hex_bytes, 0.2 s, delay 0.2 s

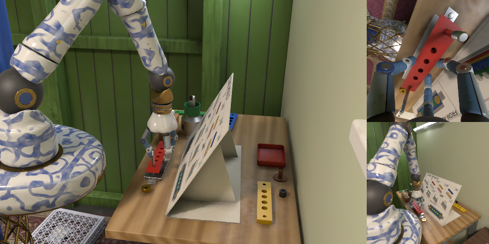R -65 628 1111, -1 100 -1, 98 1 -17, 41, tips 0 -35 147, 22 13 145, -22 13 145. Base. Camera 669, 0 42 91, 100 0 0

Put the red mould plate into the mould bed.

7FB7FD80B800800800D158007E780D80681480380A825804800800800
